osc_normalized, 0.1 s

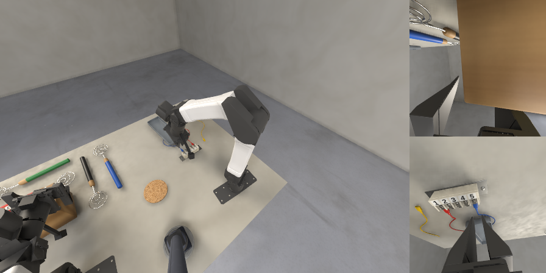R 348 -180 55, 39 4 -92, -12 99 -1, 17. L 353 300 118, 97 -12 -20, 16 96 23, 75. Camera -94 -42 642, 55 -35 -76, -53 -84 0

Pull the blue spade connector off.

[-0.004, -0.001, -0.036, 0.002, -0.001, -0.005, 0.54, 0.000, 0.000, 0.000, 0.000, 0.000, 0.000, -1.00]
